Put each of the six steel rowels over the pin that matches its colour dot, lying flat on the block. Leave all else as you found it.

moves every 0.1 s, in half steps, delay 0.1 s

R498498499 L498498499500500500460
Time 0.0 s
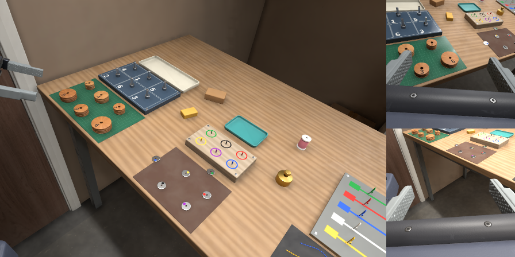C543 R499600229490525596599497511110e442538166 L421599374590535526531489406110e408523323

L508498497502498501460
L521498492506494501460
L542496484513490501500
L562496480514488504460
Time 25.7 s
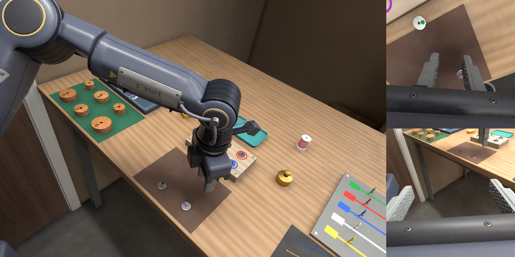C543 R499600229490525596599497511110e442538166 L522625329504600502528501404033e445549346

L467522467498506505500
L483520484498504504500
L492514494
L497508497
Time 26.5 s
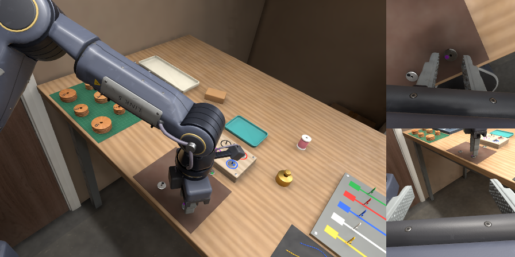C543 R499600229490525596599497511110e442538166 L515631321500600500524500403033e444549346

L498518499
L497518501
L497512501
L498506499
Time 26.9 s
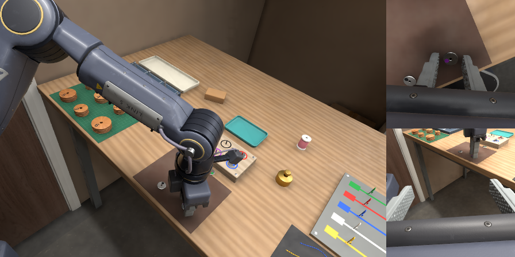C543 R499600229490526596599497511110e442538166 L514635321500600500524500403033e445550347

hold
hold
L498498499500500500480
hold
hold
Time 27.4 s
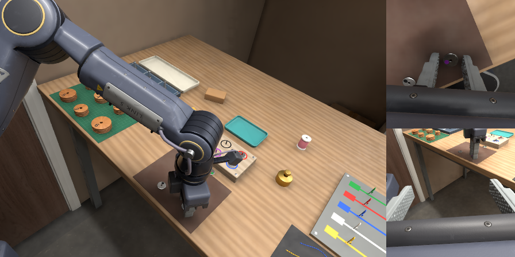C543 R499600229490525596599497511110e442538166 L514636321500600500524500403032e445550347

hold
hold
hold
hold
L498500499500500500490
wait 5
L498488499
L499476502
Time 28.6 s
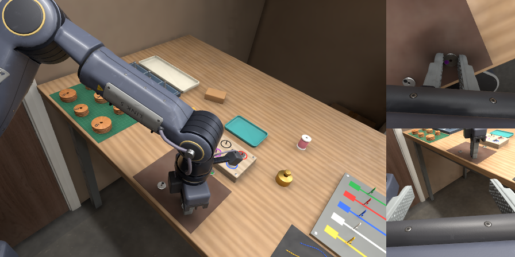C543 R499600229490525596599497511110e442538166 L514636321500600500524500403021e445550347

L506464516
L516462533500498500500
L525464555500496500500
L533470572500496500500
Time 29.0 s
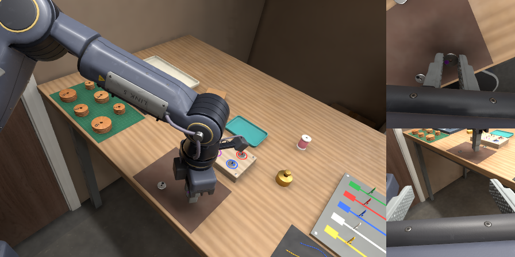C543 R499600229490525596599497511110e442538166 L517628326500600500525500403021e444549347

L536476580
L537480583500498500500
L538486581
L537492578503498499500
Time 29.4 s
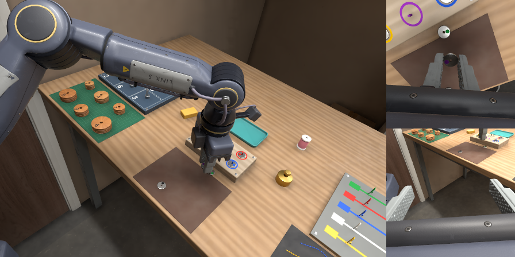C543 R499600229490526596599497511110e442538166 L526623344499600499527499404021e447554349

L531498571503496499500
L525502557
L516506533501498498500
L508510517
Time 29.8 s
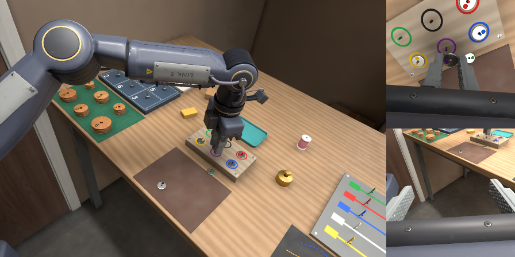C543 R499600229490526596599497511110e442538166 L533624358500600500529500404021e454561349

L502510505
L498506499
hold
L498498499
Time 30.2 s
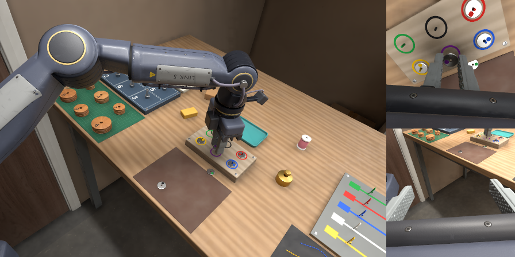C543 R499600229490526596599497511110e442538166 L533626359500600500529500404021e455563350

hold
hold
hold
L496500498
L496502498
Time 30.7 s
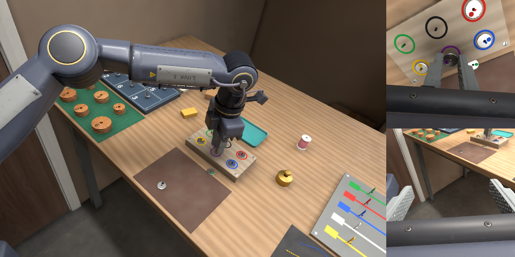C543 R499600229490526596599497511110e442538166 L533626359500600500529500404021e455564350

L498504499
L499506497
L498506499
L498508499
